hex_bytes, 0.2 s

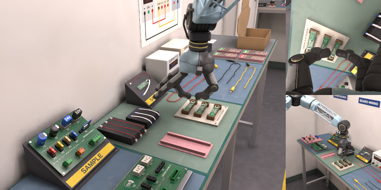R 151 439 856, -6 100 1, -99 -6 15, 11, tips 0 -19 157, 30 125 157, 0 16 160, -30 124 157. Camera 507, -2 44 90, 100 5 0

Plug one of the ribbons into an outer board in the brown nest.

8538E0812781840589EF38007DE800800800800800800800800800800
